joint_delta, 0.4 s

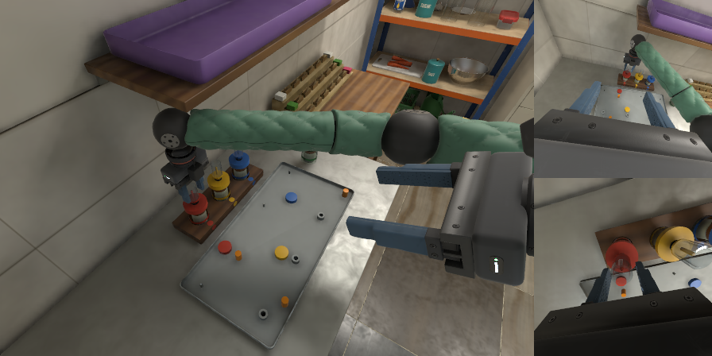R joints 74 12 -68 50 66 -93 34, 1035 -73 149, 0 0 -100, 0 -100 0, 44. L joints 127 29 -109 141 51 -88 115, 605 9 487, 88 -3 -47, -3 -100 1, 75. Torso joints 762. Base. Camera 599 232 725, 37 -57 -73, -84 -54 -1

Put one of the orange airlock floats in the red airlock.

R466564497663487497588500 B500500500
